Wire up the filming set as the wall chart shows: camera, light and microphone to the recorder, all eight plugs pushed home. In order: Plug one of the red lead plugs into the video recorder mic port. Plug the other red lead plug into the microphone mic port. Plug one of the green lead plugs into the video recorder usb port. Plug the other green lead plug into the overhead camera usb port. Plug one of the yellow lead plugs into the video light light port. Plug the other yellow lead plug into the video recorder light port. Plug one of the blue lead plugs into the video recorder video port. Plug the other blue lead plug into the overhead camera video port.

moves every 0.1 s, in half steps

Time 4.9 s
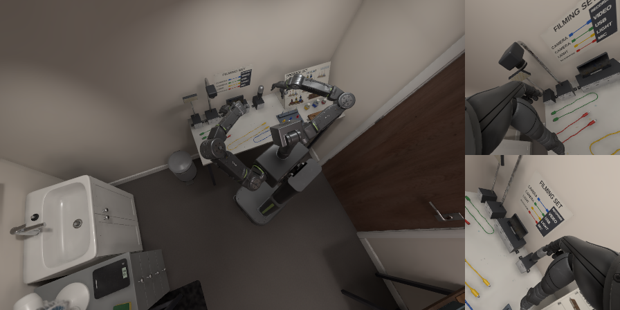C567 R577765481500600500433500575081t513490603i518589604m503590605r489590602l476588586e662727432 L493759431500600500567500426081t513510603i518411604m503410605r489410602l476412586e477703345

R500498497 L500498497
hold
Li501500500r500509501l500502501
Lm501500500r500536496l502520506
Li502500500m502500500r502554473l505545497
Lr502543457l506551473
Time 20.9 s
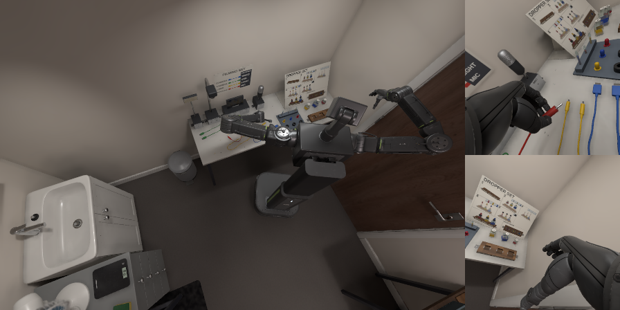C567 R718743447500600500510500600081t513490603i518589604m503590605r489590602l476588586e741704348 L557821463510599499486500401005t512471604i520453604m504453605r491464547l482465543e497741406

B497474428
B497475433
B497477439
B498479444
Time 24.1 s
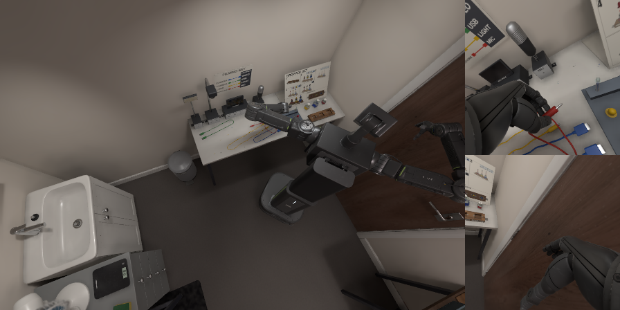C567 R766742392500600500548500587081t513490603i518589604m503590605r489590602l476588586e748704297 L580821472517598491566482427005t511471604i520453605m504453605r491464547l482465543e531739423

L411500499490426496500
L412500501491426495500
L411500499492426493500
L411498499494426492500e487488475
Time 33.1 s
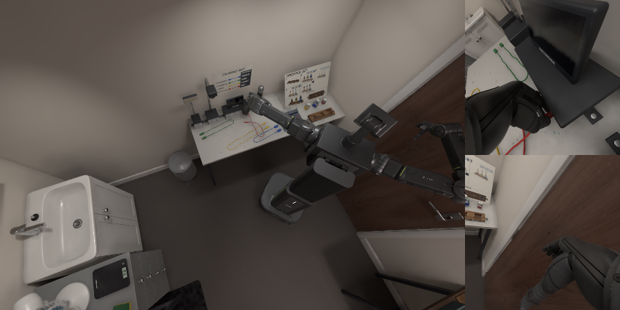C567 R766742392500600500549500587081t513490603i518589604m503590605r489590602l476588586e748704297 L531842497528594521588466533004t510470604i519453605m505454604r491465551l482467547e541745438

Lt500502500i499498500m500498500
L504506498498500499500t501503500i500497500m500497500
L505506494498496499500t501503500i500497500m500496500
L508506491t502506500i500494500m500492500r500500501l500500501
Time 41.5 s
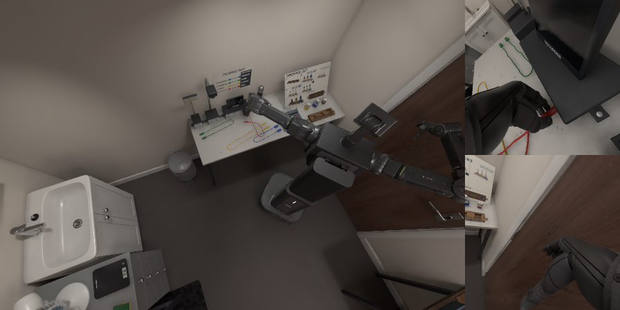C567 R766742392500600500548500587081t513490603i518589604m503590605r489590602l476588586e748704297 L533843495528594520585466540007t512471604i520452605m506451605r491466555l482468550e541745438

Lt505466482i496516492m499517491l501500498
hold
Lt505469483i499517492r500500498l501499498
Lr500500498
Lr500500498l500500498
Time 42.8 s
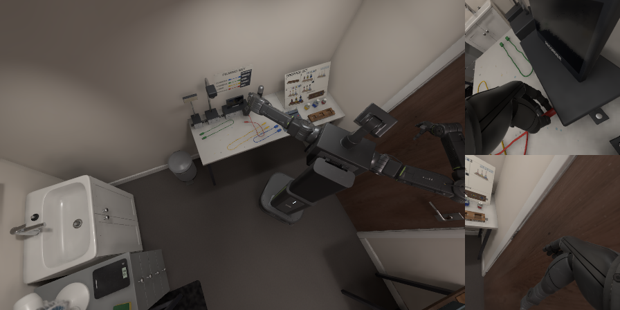C567 R766742392500600500548500587081t513490603i518589604m503590605r489590602l476588586e748704297 L532843495528594520584466542004t510470604i522454604m503452605r492465547l482465543e541745439

L498500509i495511496r500499499
L499500510500498500500i494509496
L499500510
L501500508t508470484i496513494m501518490
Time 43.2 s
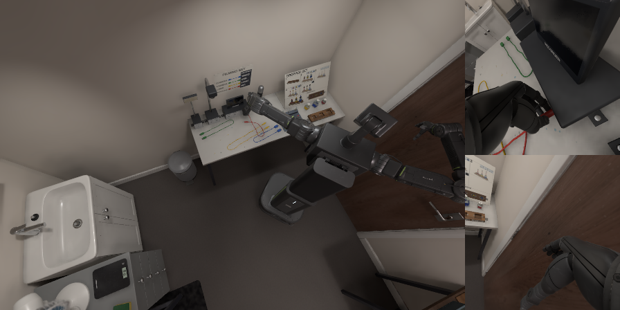C567 R766742392500600500548500587081t513490603i518589604m503590605r489590602l476588586e748704297 L532843496528594520584466543004t508469603i520453605m503451606r492464547l482465543e542746440

hold
hold
Lt509471485i498515493m499519489
hold
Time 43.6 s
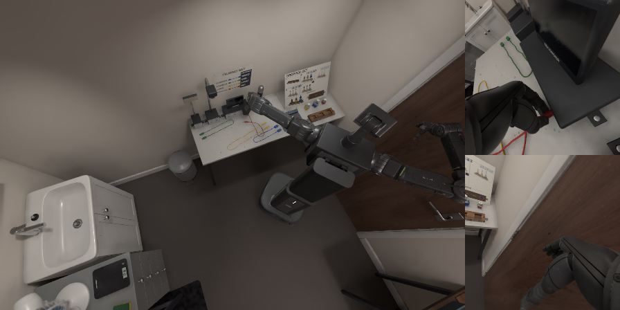C567 R766742392500600500549500587081t513490603i518589604m503590605r489590602l476588586e748704297 L532843496528594520584466543004t507469603i515453604m504451606r492464547l482465543e542746440

hold
Lt511471484i503516492m500518489
hold
Lt511471485i503516493m500517490
Lt511476489i503512495m500514492
Lt505487496i502507498m499507497
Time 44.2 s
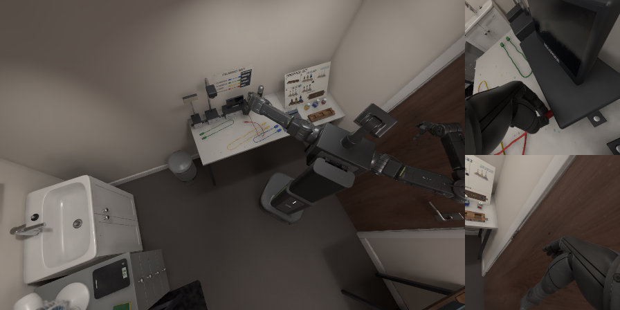C567 R766742392500600500548500587081t513490603i518589604m503590605r489590602l476588586e748704297 L532843496528594520584466543003t508469603i515454604m505452605r492464547l482465543e542746440

L502500501t499500500i499500500m499500500
L500500500t499501500i497500500m501499500
Lt500501499i498499499m501499499
Lt501501499i499499499m501498499
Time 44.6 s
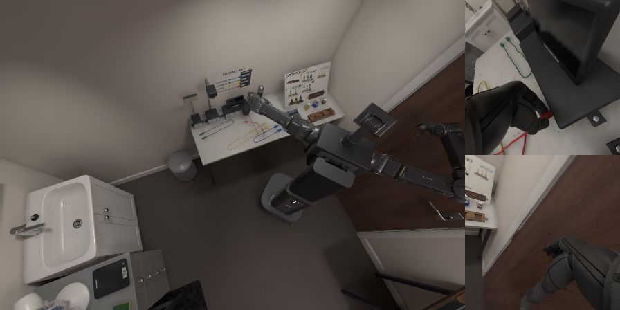C567 R766742392500600500549500587081t513490603i518589604m503590605r489590602l476588586e748704297 L532843497528594520584466543008t506472603i514452604m504450605r492464547l482465543e542746440

Lt501502500i499497500m500497500
L504498493500498500500t502505500i500496500m500496500r500500501l500500501
L505498485498494499500i501498500
L507500480497492497500t503502501i502498501m501498500r500503503l501502502
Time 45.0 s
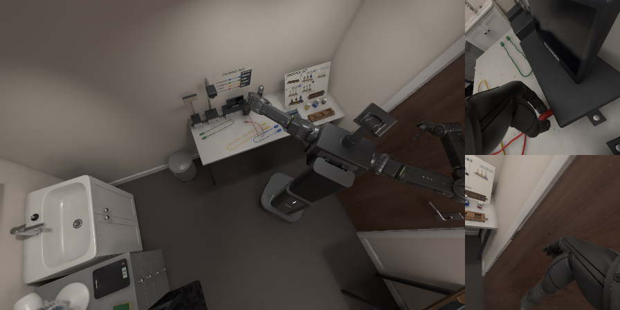C567 R766742392500600500549500587081t513490603i518589604m503590605r489590602l476588586e748704297 L532843496528594520583466544016t508476603i514449604m504446605r492464548l481465543e542745439

L508500475495492496500t504501501i504498501r500501505l501502504
L511500472495492496500i503497501r500501503l500501503
L511500472495492496500r500500502l500500502
L510500477495492496500i502498500r500500502l500500501
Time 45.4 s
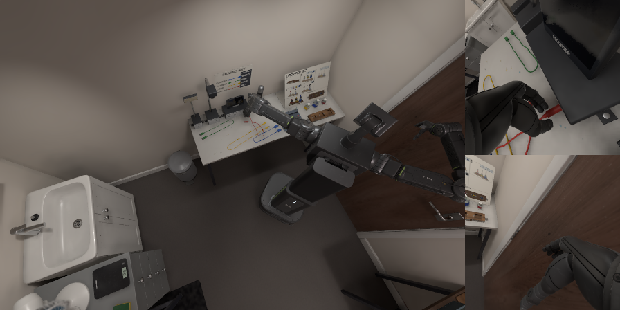C567 R766742392500600500549500587081t513490603i518589604m503590605r489590602l476588586e748704297 L534843492529594520580465549018t512477604i518446605m505445605r492466552l482467547e540745438

Li502499500l500500501
Lt501500500r500500502l500500501
Lr500500502l500500501
Ll501500501
Ll501500501
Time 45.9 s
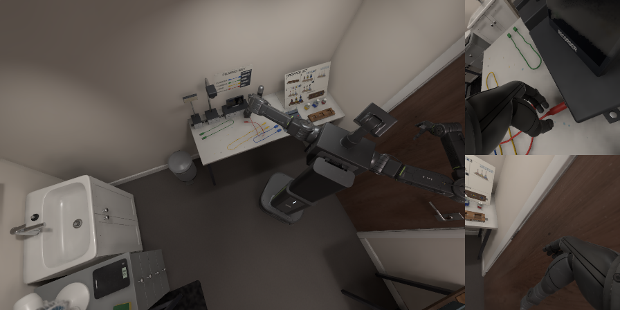C567 R766742392500600500548500587081t513490603i518589604m503590605r489590602l476588586e748704297 L534843491529594519579465551019t512477604i520445605m505445605r492466555l482467549e540744437

Lt500498500i500502500m500502500r500500501l500500502
L500500497t500496500i500504500m500505500
Ll500500501
L500500497t500497500i500504500m500505500
Lt500497500i500504500m500505500
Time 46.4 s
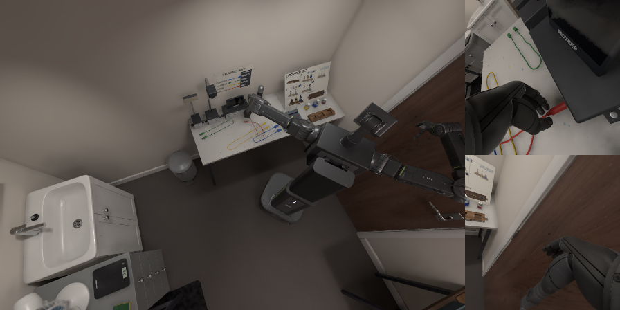C567 R766742392500600500549500587081t513490603i518589604m503590605r489590602l476588586e748704297 L534843490529594519579465551011t513473604i520449605m505450605r492466555l482467550e540744437

Li500504500m500505500
Lt500497500i500505500m500505500
L500498497t500497501i500505500m500505500
Lt500500501i500505500m500506499
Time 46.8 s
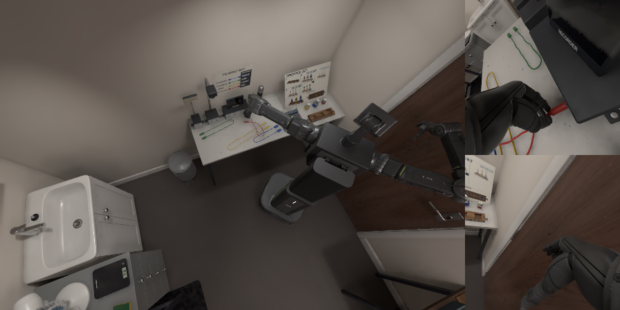C567 R766742392500600500548500587081t513490603i518589604m503590605r489590602l476588586e748704297 L534843490529594519579465551003t513471605i520455605m505455606r492466555l482467550e540744437

Lt500501500i500505499m500506499
Lt500495498i500502499m500503498
Lt501489497i499504498m499504497r500500499l500500499
Lt501487496m499505497r500500497l501500498
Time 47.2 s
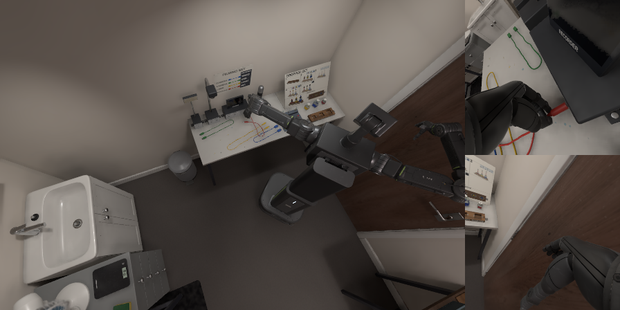C567 R766742392500600500548500587081t513490603i518589604m503590605r489590602l476588586e748704297 L534843490529594519579465551002t513472605i520457605m506458606r492466555l482467550e540744437

Lt501488497
Ll501500498
Li498505498r500500498l500500498
Lt501488496r500500498l500500498
L499500502r500500498l500500498
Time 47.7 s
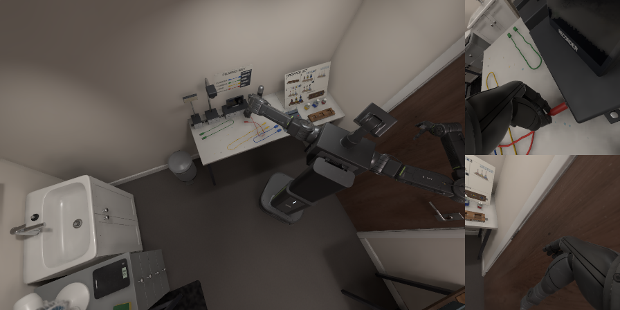C567 R766742392500600500549500587081t513490603i518589604m503590605r489590602l476588586e748704297 L534843490529594519579465551001t512470605i520456605m505457606r492466552l482467547e540744437

L497500503r500500498l500500498
L497498503i499506498r500500498
L498498506t502487496m499507497r500500498l500499498
L496498507t502486495i498507497m499507496r500499498
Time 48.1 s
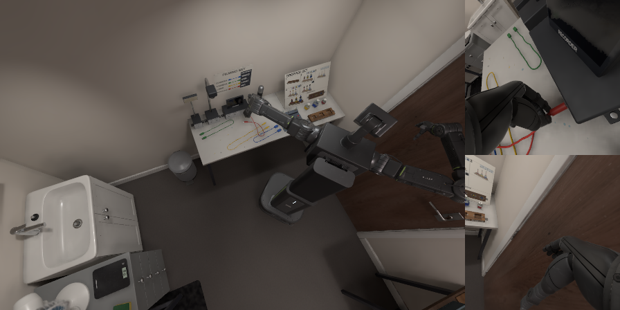C567 R766742392500600500548500587081t513490603i518589604m503590605r489590602l476588586e748704297 L534843491529594519579465551000t512469605i520456606m505457606r492466550l482467545e540745438

L495500509
L496500510l500499499
L495500512
L495500512r499499499
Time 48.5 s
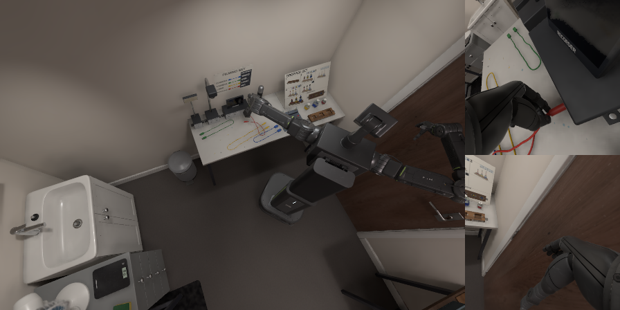C567 R766742392500600500548500587081t513490603i518589604m503590605r489590602l476588586e748704297 L534843491529594518579465551000t511469604i519456605m504458605r492465548l482465543e541745438

L495500512
hold
L496500510502500501500
hold
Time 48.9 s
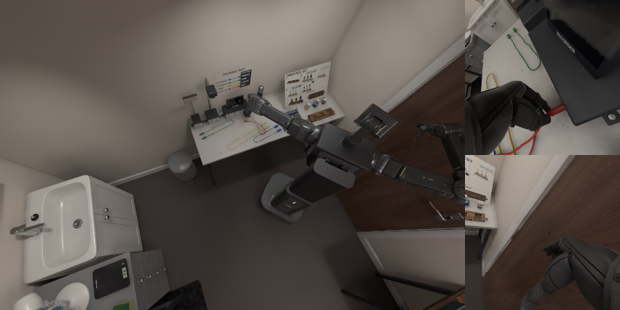C567 R766742391500600500548500587081t513490603i518589604m503590605r489590602l476588586e748704297 L534843491529594518579466551000t511469604i519455605m504458605r491465547l482465543e541745439

hold
hold
L495500512
L495500515
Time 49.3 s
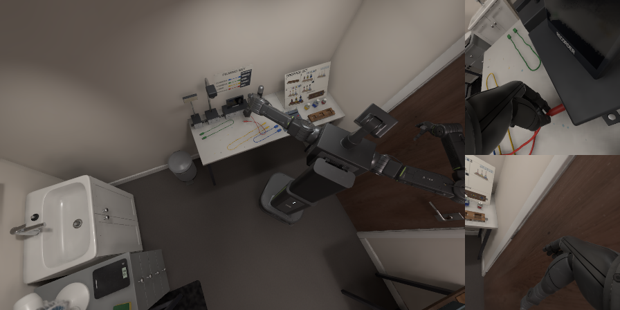C567 R766742391500600500548500587081t513490603i518589604m503590605r489590602l476588586e748704297 L534843491529594518579466551000t511469604i519455605m504458605r491465547l482465543e541745439

hold
L497502513
hold
hold
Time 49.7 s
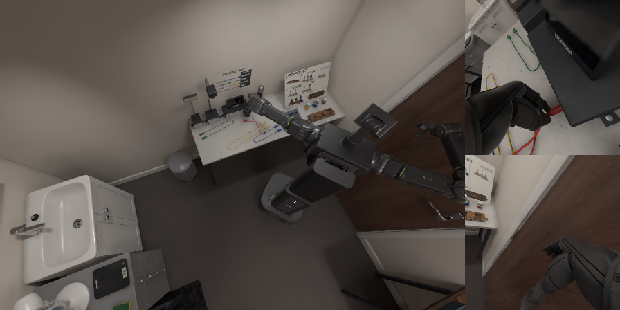C567 R766742391500600500548500587081t513490603i518589604m503590605r489590602l476588586e748704297 L533843492529594518579466551000t511468604i519455605m504458605r491465547l482465543e542746439

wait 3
L497500503500504500500t503489496i499506498m501504497
L498500499498508499500t502498498i500498499m501496499r500501502l500500501
Lt502508500i501490500m501487500r500501504l501502505
Lt501511500i501488499m500486500r500501507l500501504
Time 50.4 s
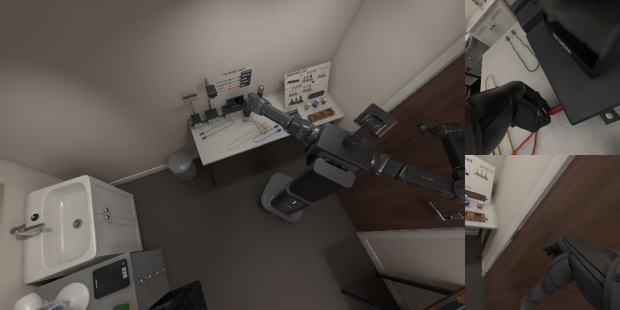C567 R766742392500600500549500587081t513490603i518589604m503590605r489590602l476588586e748704297 L533843492530594517580466549005t512470604i520452605m505452605r491466549l482466545e541745439

Lt501512501i500488500m500488500
L498496496t500506500i500494500m500494500l500500501
L498490493t500502500m500498500r500500502l500500501
L498484490l500500501
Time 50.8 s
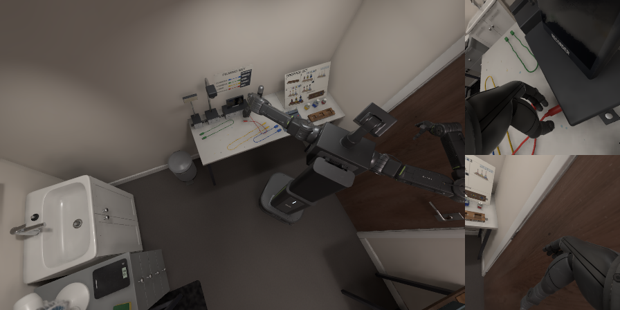C567 R766742392500600500549500587081t513490603i518589604m503590605r489590602l476588586e748704297 L533843492530594517580466549026t513480604i520441605m505441605r491466555l482466548e541745438

L495476488l500500501
L493468483l500500501
L490458478
L490448472l501500501
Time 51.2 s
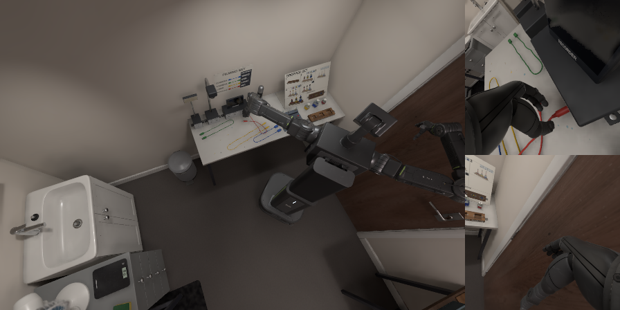C567 R766742392500600500549500587081t513490603i518589604m503590605r489590602l476588586e748704297 L532839490530594517581466549026t513480604i520441605m505441605r491466555l481466549e538742435

L492442464
L495438456500502500500e461476438
Re501504498 L505442464500508500500l500501501e466482441
L515446476499518502500
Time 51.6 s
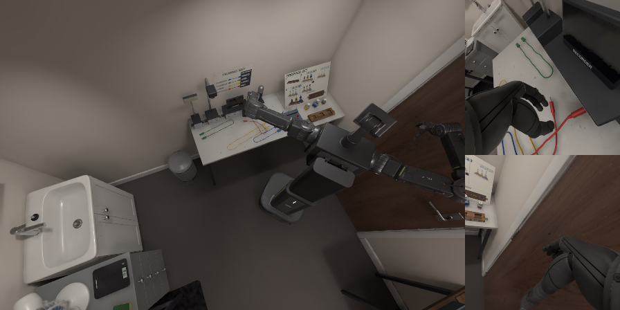C567 R766743392500600500549500587081t513490603i518589604m503590605r489590602l476588586e748704297 L531829484529594517581466548026t513480604i520441605m505441605r491466556l482467550e532738426

L533454486499532502500
L548462491499546502500
L560462491499560504500
L570462492499568504500
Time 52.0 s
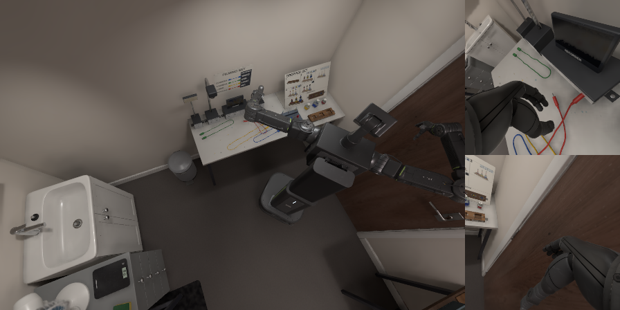C567 R766742392500600500549500587081t513490603i518589604m503590605r489590602l476588586e748704297 L538822482531595509590468528026t513480604i520441605m505441605r491466556l482467550e530737421

L574458490500572506500
L576458492500574503500
L577458490502576504500
L577458490502576504500
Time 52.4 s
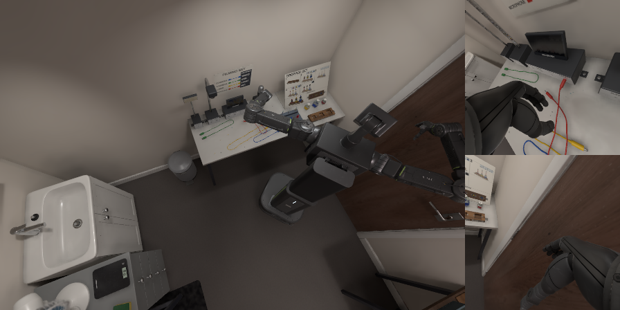C567 R766742392500600500549500587081t513490603i518589604m503590605r489590602l476588586e748704297 L550816481529596497595470490026t513480604i520441605m505441605r491466556l482467550e529735418

L579458491502576504500
L579458491502576504500
L579458489503576503500
L579458489503576503500
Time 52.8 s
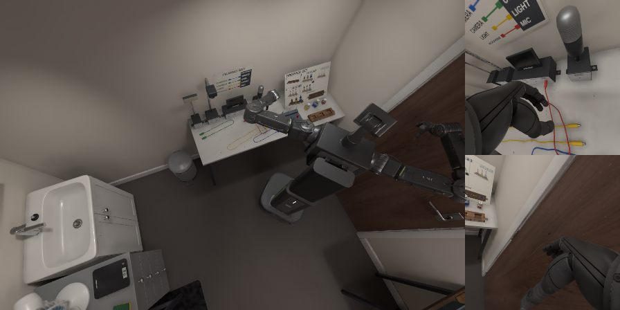C567 R766742392500600500549500587081t513490603i518589604m503590605r489590602l476588586e748704297 L563809480523596486583473451026t513480604i520441605m505441605r491466556l482467550e528734417

L579458489503576503500
L579458489503576503500
L579458489504576501500
L579458489504574501500
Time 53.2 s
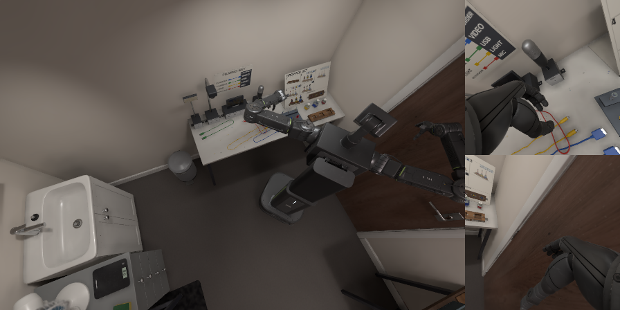C567 R766742392500600500549500587081t513490603i518589604m503590605r489590602l476588586e748704297 L575803478514597480555476420026t513480604i520441605m505441605r491466556l482467550e528734418

L576460489504572501500
L573462489504570501500
L566464488504564498500
L560466489504558498500
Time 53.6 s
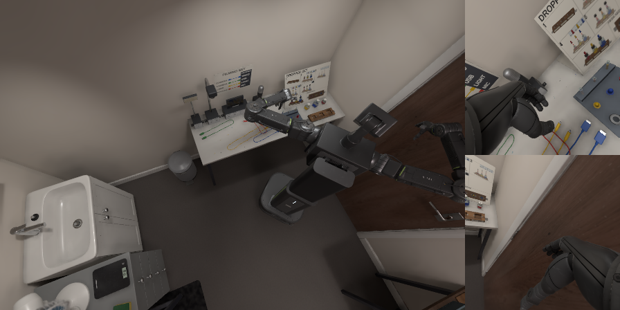C567 R766742392500600500549500587081t513490603i518589604m503590605r489590602l476588586e748704297 L587796477504598479520478405026t513480604i520441605m505441605r491466556l482467550e529734419

L553470491504552498500
L548474491503546500500
L541478493503540500500
L533482492503534500500
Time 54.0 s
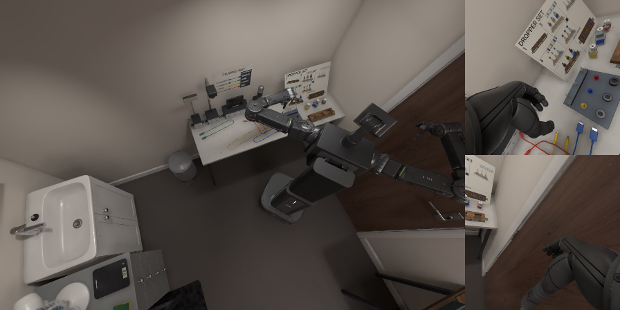C567 R766742392500600500549500587081t513490603i518589604m503590605r489590602l476588586e748704297 L594792476499598480496480402026t513480604i520441605m505441605r491466556l482467550e530734421

L521488494
hold
L503496497500504500500
hold
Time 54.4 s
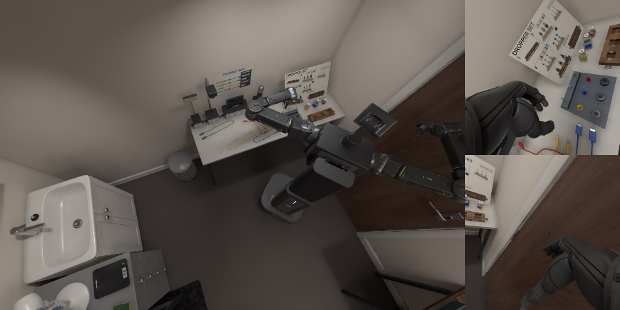C567 R766743392500600500549500587081t513490603i518589604m503590605r489590602l476588586e748704297 L598791475497598481485481403026t513480604i520441605m505441605r491466556l482467550e530734422

hold
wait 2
Ri501500500r500493501l500499501 L498500499
Rm501500500r500468497l501483506
Ri502500500m502500500r501447475l505456499
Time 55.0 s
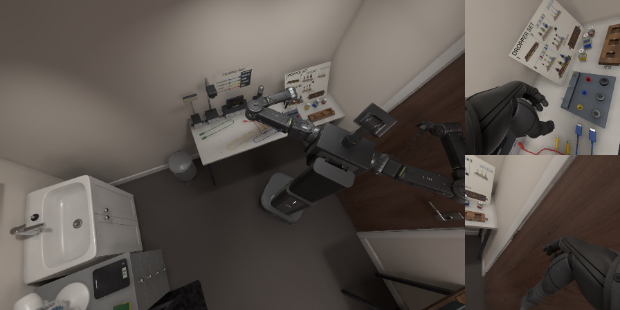C567 R766743392500600500549500587081t513490603i518589604m504590605r489578603l477583588e748704297 L598791475497598481484481403026t513480604i520441605m505441605r491466556l482467550e530734422

Rr502455458l506448476
Rr501478462l504466460
Rl501490468
Rl500501485
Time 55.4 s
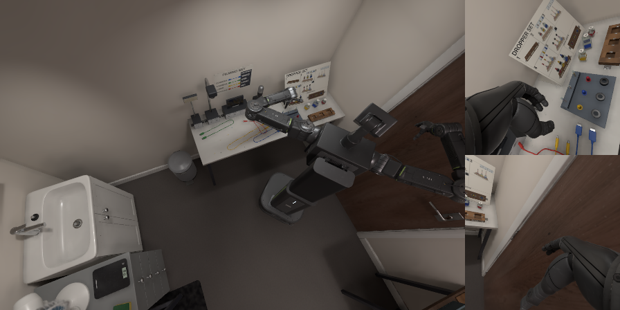C567 R766742392500600500549500587081t513489603i520589604m505590605r491533560l482533553e748704297 L598791475497598481484481403026t513480604i520441605m505441605r491466556l482467550e530734422

Rr501500498l500500496
Rr500500496l500499498 B500501502
B500504507
B500509514
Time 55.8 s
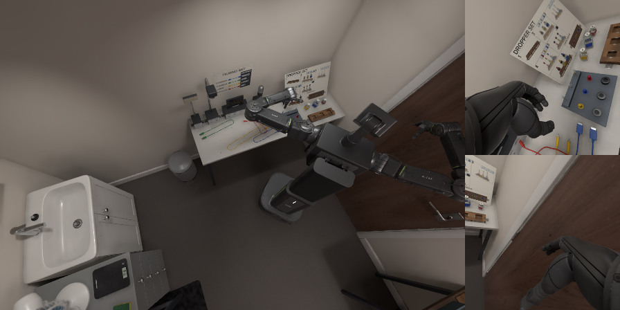C567 R766743393500600500548500588081t513489603i520589604m505590605r491533556l482532551e748704298 L596791475497598481485481403026t513480604i520441605m505441605r491466556l482467550e529734422

B499515521
B498520528
B498524536
B498528543
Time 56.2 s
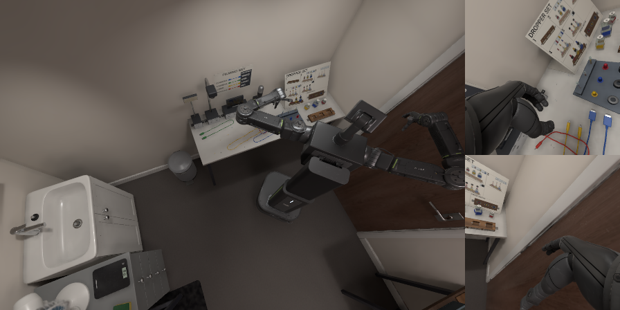C567 R751743410500600500539500592081t513489603i520589604m505590605r491533556l482532550e744704311 L575791474499598481495481402026t513480604i520441605m505441605r491466556l482467550e516734415

B498533548
B497537554
B496540560
B496543565
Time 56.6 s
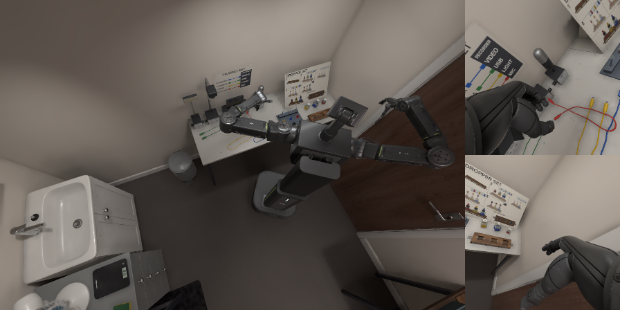C567 R724743435500600500522500597081t513489603i520589604m505590605r491533556l482532550e735704335 L539791468502598481512481403026t513480604i520441605m505441605r491466556l482467550e492734401

B496546569
B495549573
B495551577
B494553579
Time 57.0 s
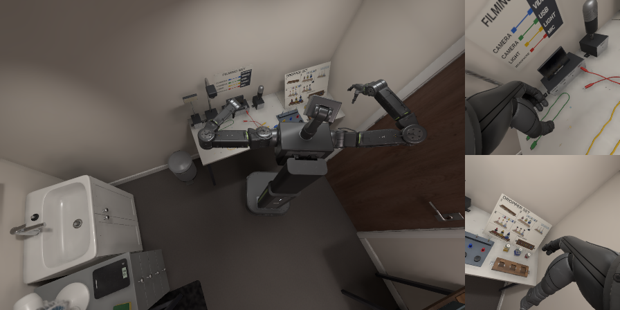C567 R682743460500600500500500600081t513489603i520589604m505590605r491533556l482532550e715704364 L494791450506598482534481408026t513480604i520441605m505441605r491466556l482467550e464734375

B494554581
B494555582
B494556583
B494556583
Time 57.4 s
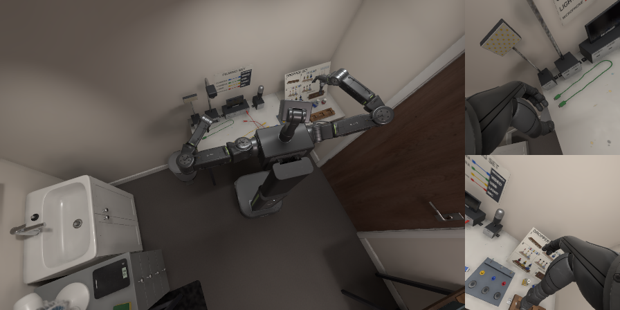C567 R629743476500600500475500597081t513489603i520589604m505590605r491533556l482532550e686704391 L450791419511598484556481419026t513480604i520441605m505441605r491466556l482467550e440734339

B494555582
B494553581
B494552579
B495551576
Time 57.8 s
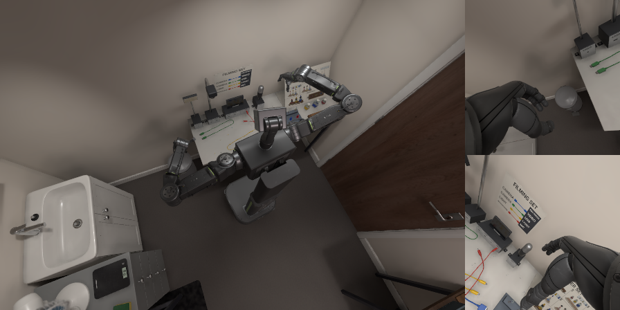C567 R582742478500600500454500589081t513489603i520589604m505590605r491533556l482532550e652704410 L420791384514598487572481433026t513480604i520441605m505441605r491466556l482467550e427734299

B495549572
B495546568
B496542564
L506498500500500500500 B497539559
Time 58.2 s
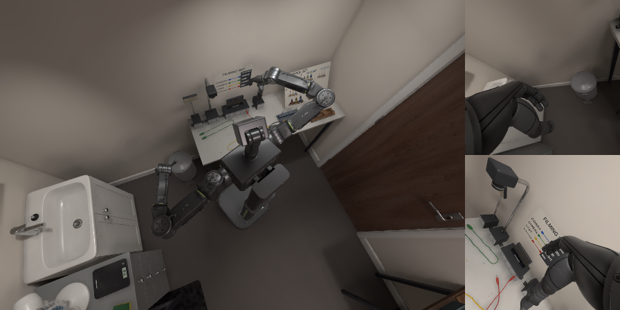C567 R537742470500600500437500577081t513489603i520589604m505590605r491533556l482532550e620704419 L398791345517598490584481450026t513480604i520441605m505441605r491466556l482467550e423734263

B497536553
B497532547
B498527541
B499523535
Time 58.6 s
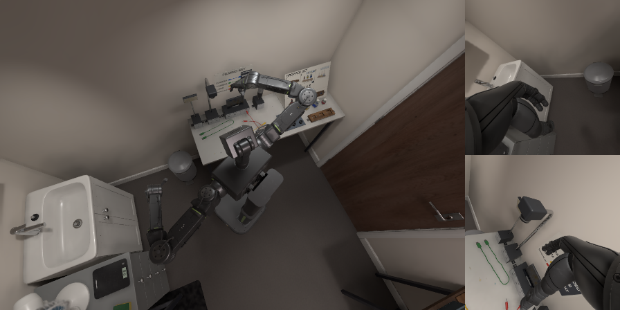C567 R505742458500600500425500566081t513489603i520589604m505590605r491533556l482532550e597704421 L388791312518598493591480464026t513480604i520441605m505441605r491466556l482467550e425734237

B499518528
L503496503 B499513520
B500509512
B500504505
